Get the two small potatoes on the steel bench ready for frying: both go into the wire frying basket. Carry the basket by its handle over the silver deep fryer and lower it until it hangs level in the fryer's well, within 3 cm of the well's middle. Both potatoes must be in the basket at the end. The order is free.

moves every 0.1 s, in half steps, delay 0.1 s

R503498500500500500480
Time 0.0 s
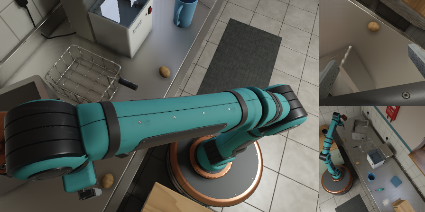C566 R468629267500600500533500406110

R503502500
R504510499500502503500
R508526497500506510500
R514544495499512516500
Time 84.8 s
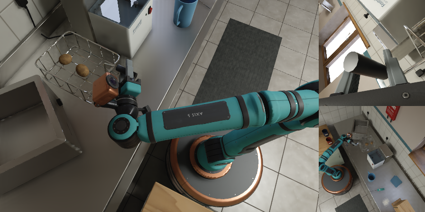C566 R480651351493506600450586491036

R505436489510500503500
R513424488510500503500
R531414488
R548406488
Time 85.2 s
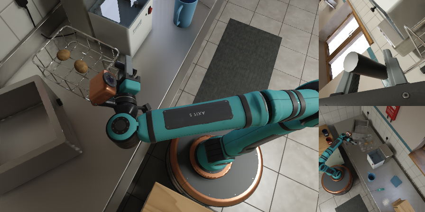C566 R480644350493503600451587494036

R563398489
R572394490506500508500
R572390487506496508500
R566392485506492508500
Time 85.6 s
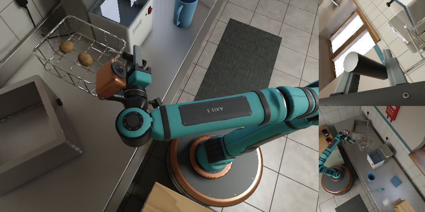C566 R489628348493503600452588494036

R541402478506480508500
R512416472506468508500
R481438467506458508500
R462456468506454505500
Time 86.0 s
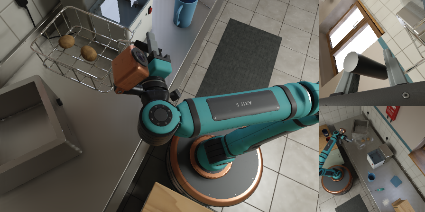C566 R496613345483502599452587490036

R449474467506452505500
R442486468504452505500
R439492467504452505500
R438494466504452505500
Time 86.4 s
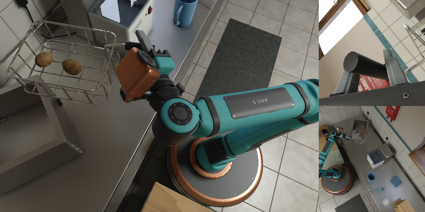C566 R488607339455501589457587477036

R436496465502452506500
R434496463502452506500
R432496460502454506500
R430496457502454506500
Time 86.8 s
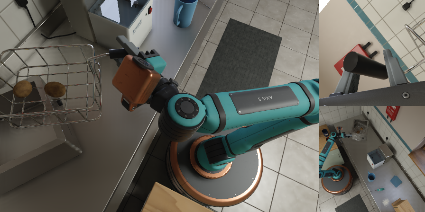C566 R478607333434501576464588468037

R430496457500458507500
R434496459500464507500
R440496462499470506500
R449496467499476506500
